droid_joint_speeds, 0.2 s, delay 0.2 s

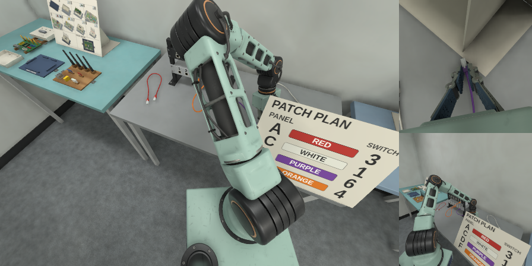R joints -26 57 -60 109 38 56 101, 390 -189 24, -30 -16 -94, -47 88 0, 12. Torso joints 340. Base. Camera -11 131 642, 53 -3 -85, -6 -100 0

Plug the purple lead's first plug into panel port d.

[-0.39, -0.17, 0.02, 0.05, -0.29, -0.21, -0.38, 1.00, 0.000, 0.000, 0.000, 0.00]
